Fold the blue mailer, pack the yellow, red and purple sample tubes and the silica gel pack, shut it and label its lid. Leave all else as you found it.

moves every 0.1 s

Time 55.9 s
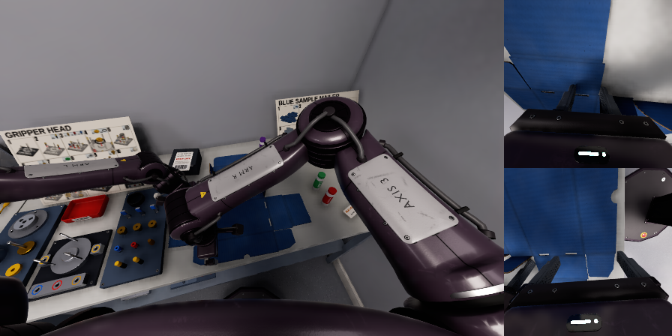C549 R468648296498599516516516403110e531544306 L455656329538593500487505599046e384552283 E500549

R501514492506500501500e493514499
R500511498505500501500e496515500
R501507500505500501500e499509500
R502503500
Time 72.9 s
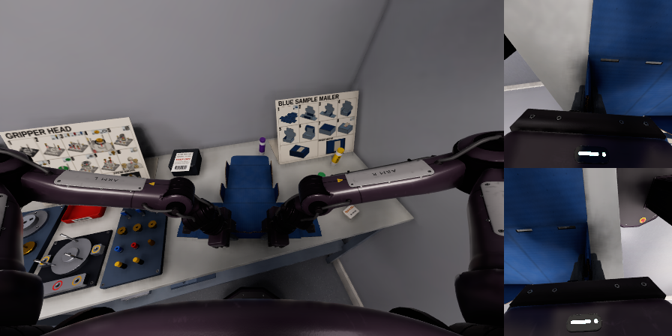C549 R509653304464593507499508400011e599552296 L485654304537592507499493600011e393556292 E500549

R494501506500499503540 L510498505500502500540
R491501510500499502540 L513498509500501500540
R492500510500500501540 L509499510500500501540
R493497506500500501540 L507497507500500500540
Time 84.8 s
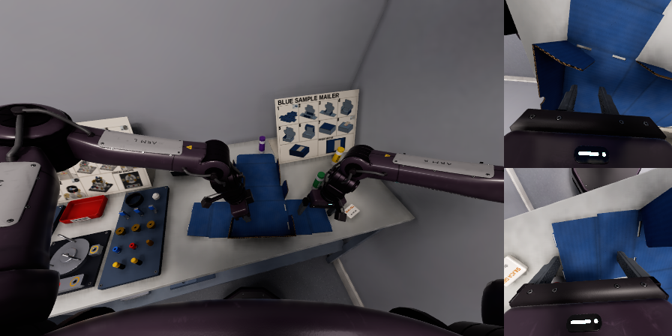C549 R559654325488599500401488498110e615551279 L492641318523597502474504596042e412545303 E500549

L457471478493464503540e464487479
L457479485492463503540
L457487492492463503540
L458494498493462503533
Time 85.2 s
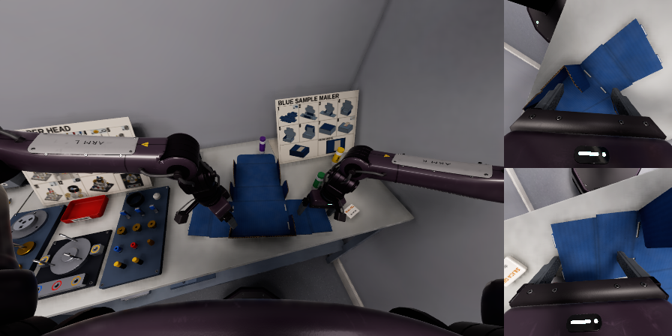C549 R559654325488599500401488498110e615552279 L474633313517598503426511567099e396542294 E500549

L459501504493462503500
L459509509493463503500e483506484
L460518516493463502500e486508487
L464526521494466501500e492511493
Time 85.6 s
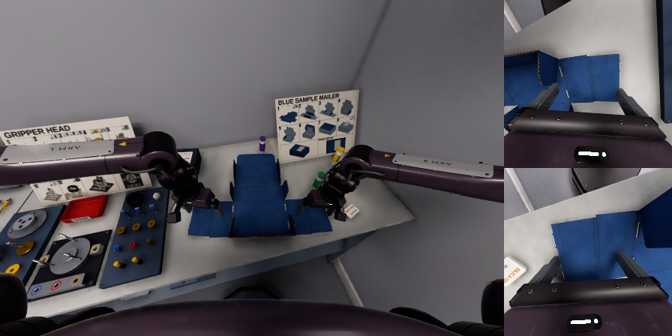C549 R559654325488599500401488498110e615552279 L457639319513599501402513514110e387545286 E500549

L478539516497477501500e501517503
L491546508499489501500
L499532501
L501512499
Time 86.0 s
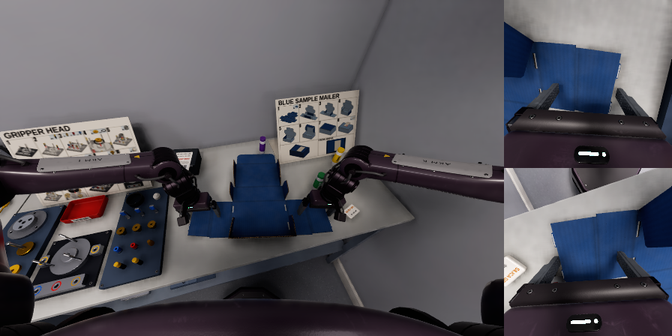C549 R559655325488599500401488498110e615552279 L453654322512599500401512498110e388552287 E500549

L501502499501500500500
L500500499
hold
hold
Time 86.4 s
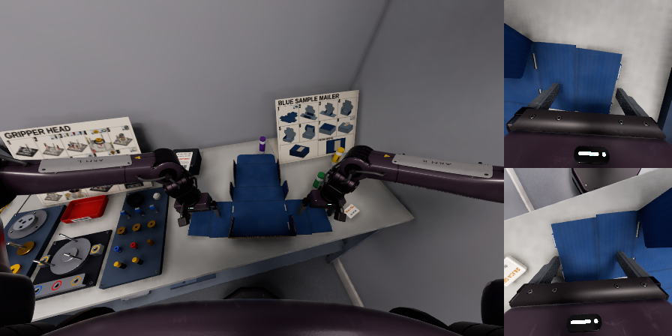C549 R559654325488599500401488498110e615552279 L453655323512599501401512498110e388552287 E500549

R502505500500500496500 L501505499500500504500
R503510500500499492500 L502509499499499508500
R500508499500499494500 L503506499499499506500
R497504499 L505503499500500502500
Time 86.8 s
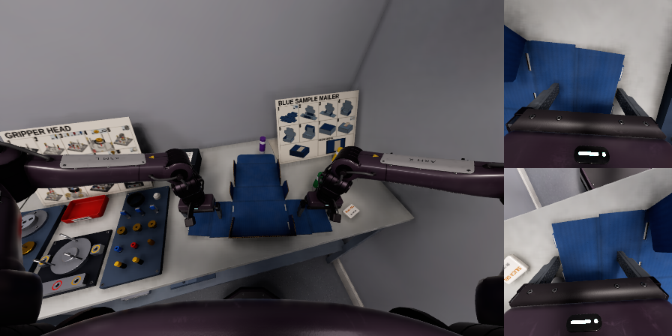C549 R560657325497600500400497497110e612552283 L453657323503600500400503497110e393553292 E500549

R494502499 L508501499
R492502499 L509501499
R492501499 L506500499
R492499499 L505498499
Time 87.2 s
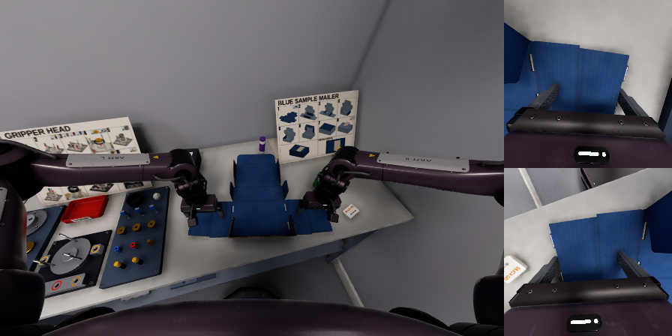C549 R558657325498600500400498498110e611552285 L455657323503600500400503497110e394553294 E500549

R492492498500500503500 L506491499
R491483498500500504500 L508483499500500497500
R488476498500499505500 L511476499500500496500
R484473499500499505500 L514473499500501495500e500487499
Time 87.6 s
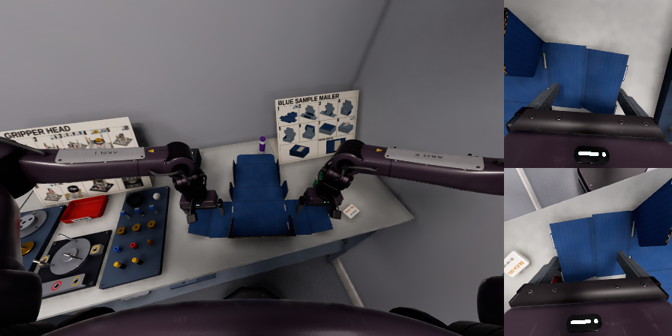C549 R556649325494600500400494497110e612550283 L457649323505600500400505497110e394551293 E500549

R480474498500500504500 L517474499500501495500
R482479499500500504500e498491502 L515480500500500496500
R502497499 L496497499
R522515500 L477515498
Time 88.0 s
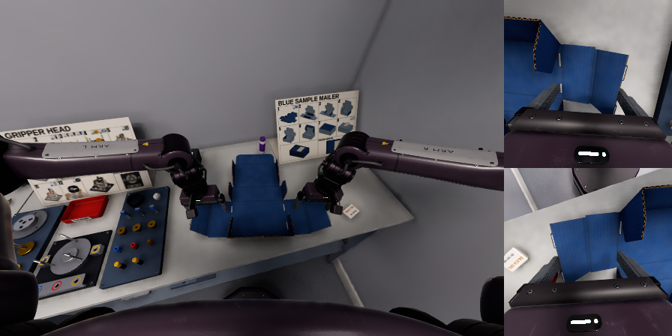C549 R555645325491600500400491497110e613547282 L458645323508600500400508497110e393547292 E500549

R523522499500500502500 L476522498
R513520499 L486520499501500499500
R505516499500500502500 L495516498501500498500
R500512499500500502500 L500512499500500497500
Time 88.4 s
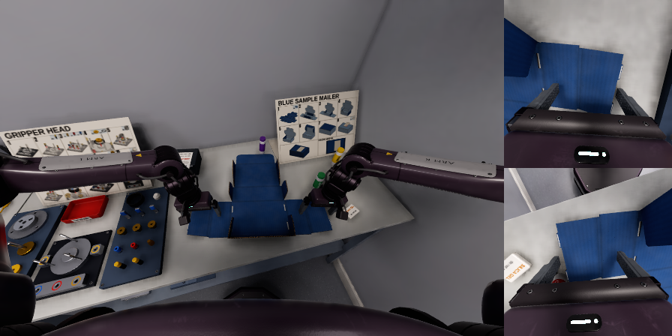C549 R560653325488599499401488497110e616551279 L453653322511599500401511497110e389552288 E500549

R499507499 L501507499
R499502499
hold
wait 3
R500499498
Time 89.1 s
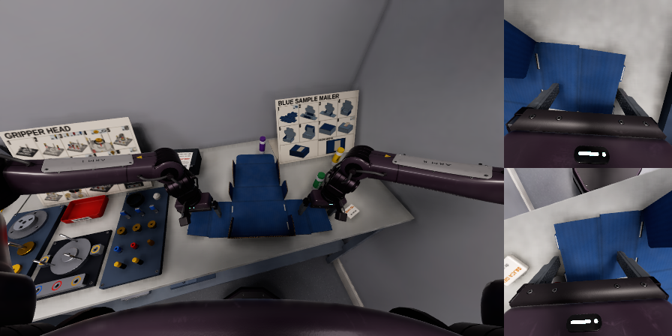C549 R560655325488599499401488497110e616552279 L454655322512599500401512497110e388553288 E500549

hold
hold
hold
L498501498500500512500
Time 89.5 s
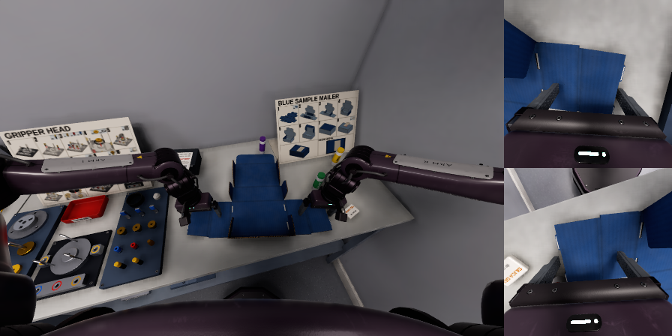C549 R560655325488599499401488497110e616552279 L453655322510600500401509497110e389553288 E500549

R499499499500500501500 L496503498500500523500e542495536
R494500500e496499506 L499504500500500517500e535497527
R489500501e493497510 L500504501e515501511
R488492500 L498505499
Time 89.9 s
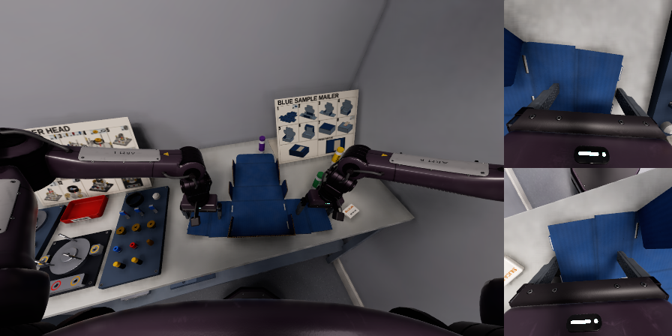C549 R557654325487599499401487497110e614552280 L452655323491600500400491497109e399551297 E500549

R488485499501500501500
R484480499501499502500
R481478499500499503500 L499505498500500502500
R476480499
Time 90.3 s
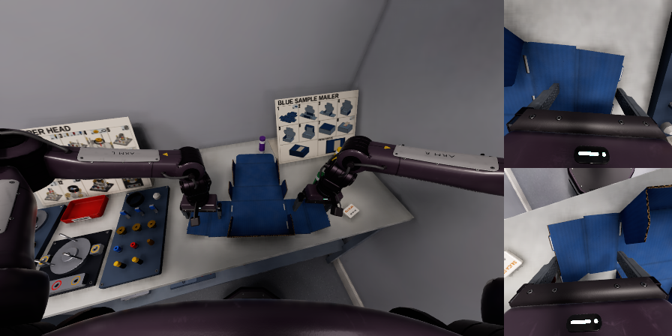C549 R552645326486599500401486497110e614549281 L452655323491600500400491497109e399551297 E500549

R473484499
R472488499500500502500
R472492498500500503500
R473496498499500509500e496502504
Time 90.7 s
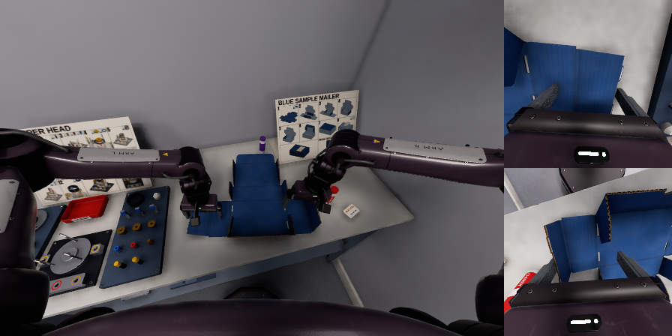C549 R540641325482598500402482497110e610548285 L453655323492600500400492497109e399551297 E500549

R475498498499500515500e506506494
R479501499500500518500e512510488
R483506499500500518500
R486511499500500512500
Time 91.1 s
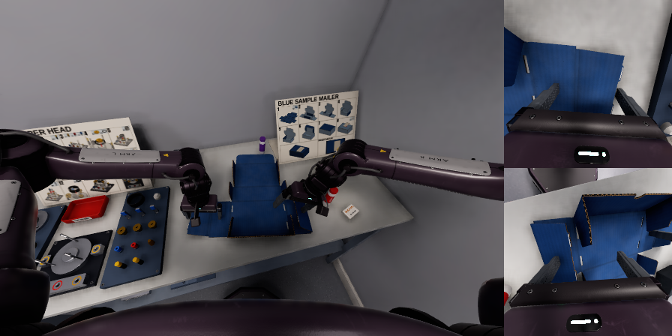C549 R532644325459591499409459497110e614552281 L453656323491600500400491497109e399552297 E500549

R489515499 L499504498500500500500
R492514499 L499501498500500489500
R495511499 L501497498500500480500
R497507499 L505494499501500485500
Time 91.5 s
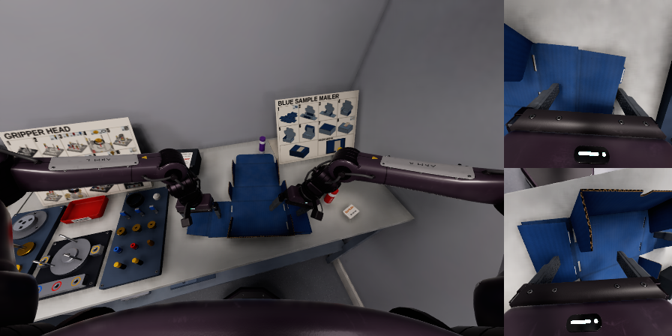C549 R529649324458591499409458497110e613556282 L453655322510599500401510497110e390553289 E500549

R499505498 L510494499
L512491500500500499500
L512486501500500499500
L513482500500500498500
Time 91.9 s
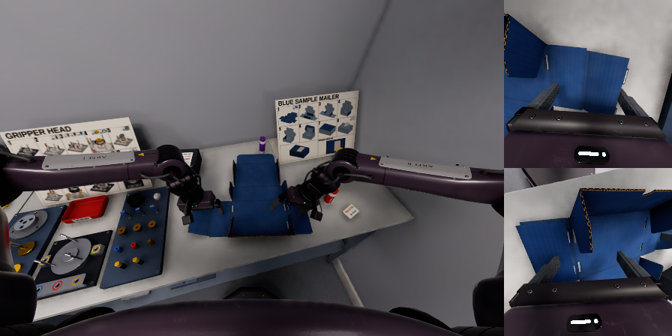C549 R530650325458591499409458497110e613556283 L457651323512599501401512497110e389552289 E500549

L517480500500500497500
L521481500
L524484500
L526489500e516493514
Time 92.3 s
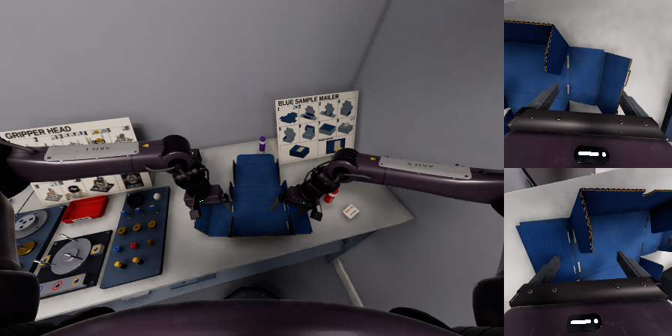C549 R530649325459591499409459497110e613556283 L466643323514599500401514497110e393550292 E500549

L527493500500500497500
L526496500501500491500
L524498500501500485500
L520501500501500482500
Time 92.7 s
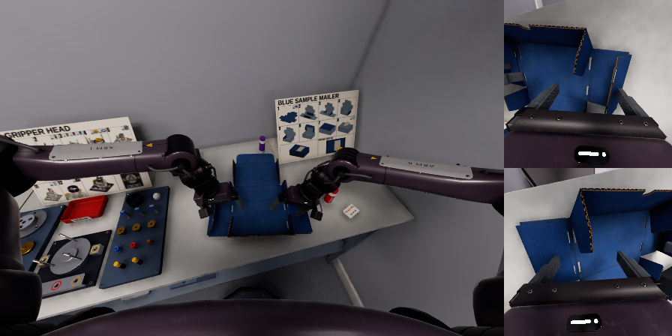C549 R529649325458591499409458497110e613556283 L477641323529596501404529497110e394550293 E500549

L517505500501500482500
L514511500500500488500
L511515499500500495500
L507515499
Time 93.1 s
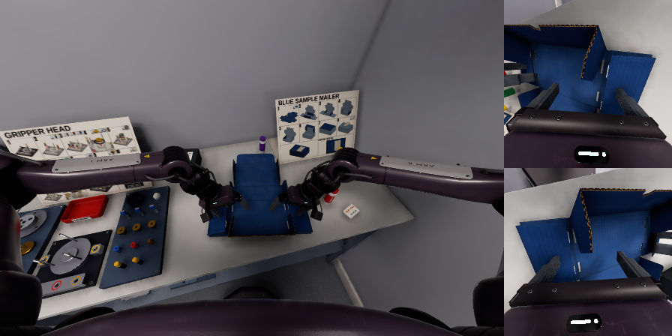C549 R530649325459591499409459497110e613556283 L482646323542591502409542497110e391556290 E500549

L504512499
hold
R500500498 L499501499500500500500
R509492499500500496500 L490493499500500505500e503489504
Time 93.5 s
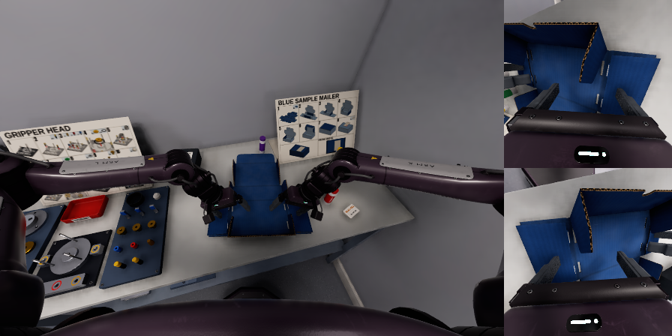C549 R530648325459591499409459497109e613556282 L482648323541591502409541497110e392558291 E500549

R519485499500500489500e500495500 L480487498500500511500e505483505
R524490499500500485500e493484508 L475492498499500515500e508485507
R524502499500500483500 L475503498499500517500
R520513501501500483500 L480514499500500517500
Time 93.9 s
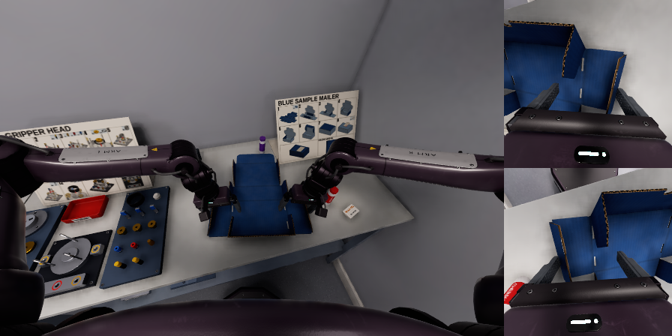C549 R540647325481598500402481497110e611551285 L472647323519598501402519497110e395552294 E500549

R514520500501500485500 L486520500500500515500
R508514499500500491500 L492514499500500509500
R503505499500500496500 L497505498500500504500
hold
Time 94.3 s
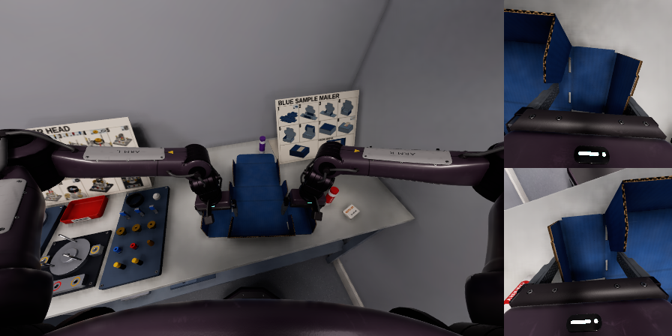C549 R543652325493600500400493497110e606551290 L469652322507600501400507497110e401552298 E500549

hold
hold
hold
hold
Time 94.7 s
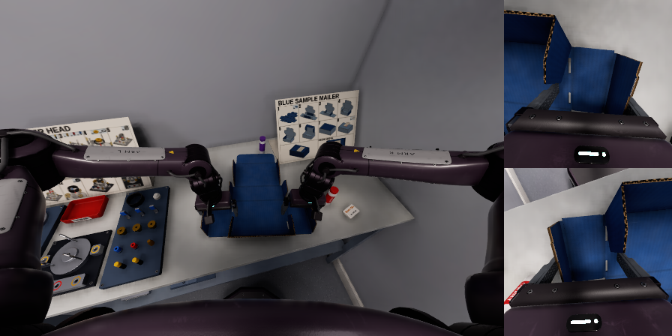C549 R543652325493600500400493497110e605551290 L469652323507600501400507497110e402552298 E500549

L500500499
hold
L499500498
hold
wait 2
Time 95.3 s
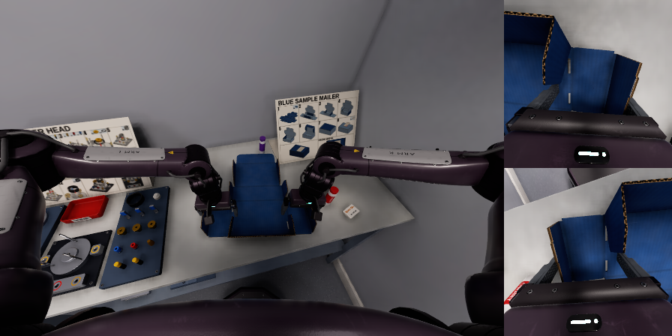C549 R543652325493600500400493497110e606551290 L469653322507600501400507497110e401553298 E500549

R497510500500500498500 L504509501500500502500
R494518501500500497500 L507517502499500503500
R491513501 L509512501499500502500
R490503499 L510503500
